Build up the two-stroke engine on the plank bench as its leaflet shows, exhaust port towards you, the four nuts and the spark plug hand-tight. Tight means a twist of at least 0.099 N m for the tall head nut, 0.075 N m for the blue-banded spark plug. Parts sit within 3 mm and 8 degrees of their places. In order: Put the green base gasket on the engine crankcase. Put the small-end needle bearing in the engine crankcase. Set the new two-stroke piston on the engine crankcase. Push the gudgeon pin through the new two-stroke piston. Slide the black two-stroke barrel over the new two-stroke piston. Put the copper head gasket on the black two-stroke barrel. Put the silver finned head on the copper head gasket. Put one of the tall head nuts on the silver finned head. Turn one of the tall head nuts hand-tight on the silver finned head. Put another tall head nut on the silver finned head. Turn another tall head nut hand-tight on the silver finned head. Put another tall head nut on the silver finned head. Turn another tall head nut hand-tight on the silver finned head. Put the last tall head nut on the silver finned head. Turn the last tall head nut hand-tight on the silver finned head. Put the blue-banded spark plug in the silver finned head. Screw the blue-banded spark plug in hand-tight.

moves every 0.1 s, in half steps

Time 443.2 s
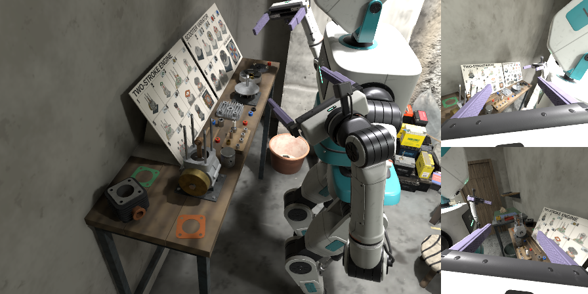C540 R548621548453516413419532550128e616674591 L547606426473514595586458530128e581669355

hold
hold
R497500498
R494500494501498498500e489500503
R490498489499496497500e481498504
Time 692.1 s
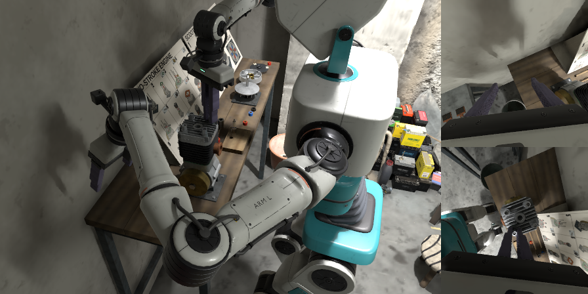C540 R496647451499600500439500579012e540575512 L436653403465591523555500584093e494610322

R506502501501606498500
R506502501501608498500
R507502500499608497500
R507502500498606499500e524466477
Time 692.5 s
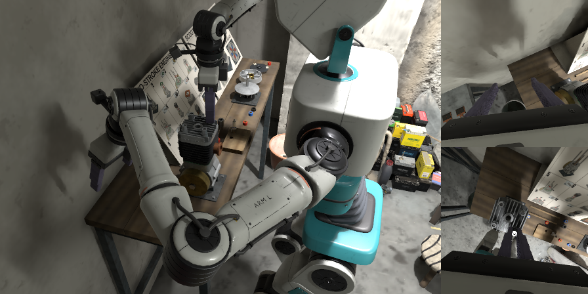C540 R496647451499600500517500599012e544568508 L436653403465591523555500584093e494610322

R507502500500606500500
R507502500501606498500
R507502497499606497500
R507502497499606497500
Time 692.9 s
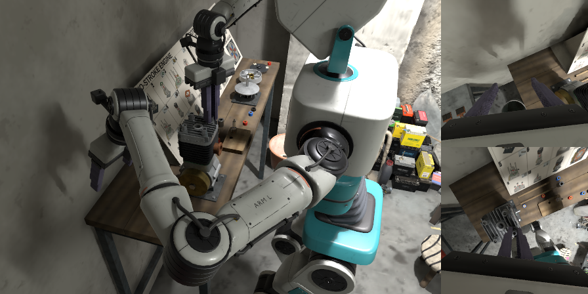C540 R496647452499600500583501555012e549561502 L436653403465591523555500584093e494610322

R507502497498606499500
R505502496500606500500
R505502496500606500500e526474450
R504502498498606499500
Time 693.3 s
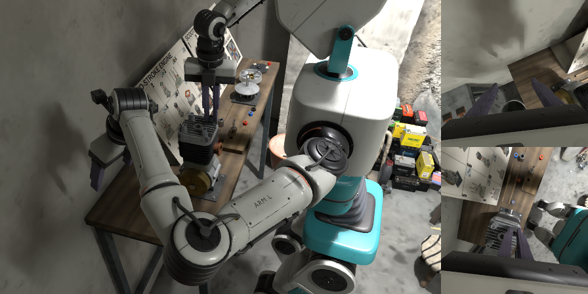C540 R496647452499600500597501477012e555556494 L436653403465591523555500584093e494610322

R502502497500590500500
R502502497500548500500
hold
hold
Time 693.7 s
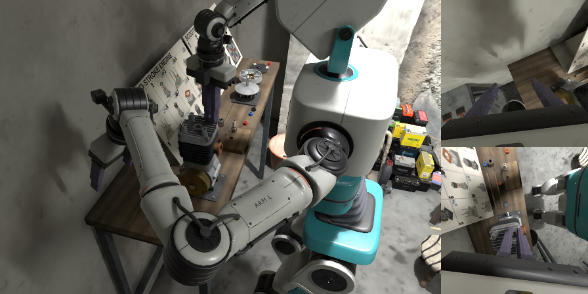C540 R497647451499600500579500439012e557554488 L436653403465591523555500584093e494610322

R501502498500498500510
R501502498500498500509
hold
hold
hold
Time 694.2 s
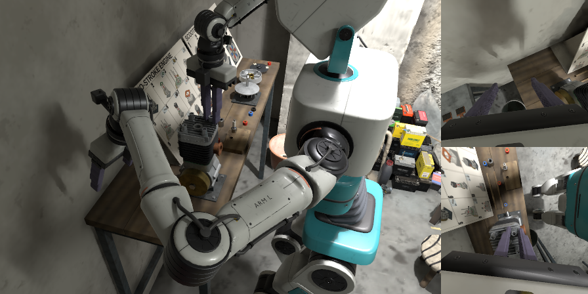C540 R497647451500600500580500440021e557554488 L436653403465591523555500584093e494610322

hold
R500500500500496500500
R500500500500464500500
R500500500500422500500
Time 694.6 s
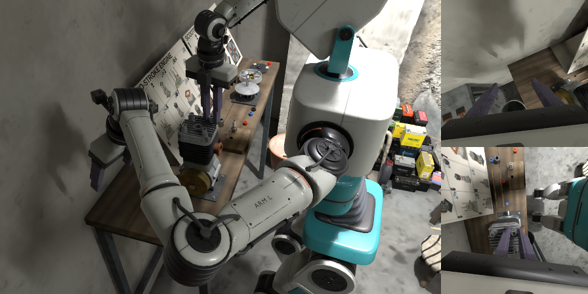C540 R497647451499600500590500457021e556554490 L436653403465591523555500584093e494610322

R500500500500400500500
R500500500500396500500
R500500500500396500500
R500500500500394500500
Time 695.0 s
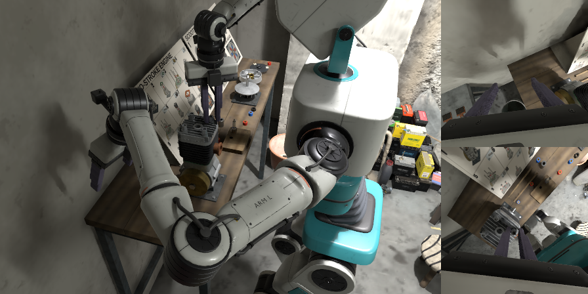C540 R497647451500600500594500534021e551559499 L436653403465591523555500584093e494610322

R500500500500394500500
R500500500500396500500e480524525
R500500500500396500500
R500500500502394501500
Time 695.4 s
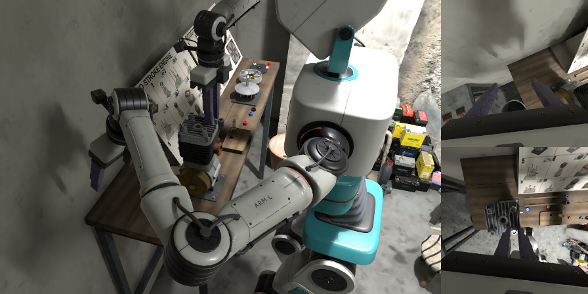C540 R497647451500600500540500592021e546565506 L436653403465591523555500584093e494610322

R500500500500396500500
R500500500500396500500
R500500500500394500500
R500500500500394500500e484528514
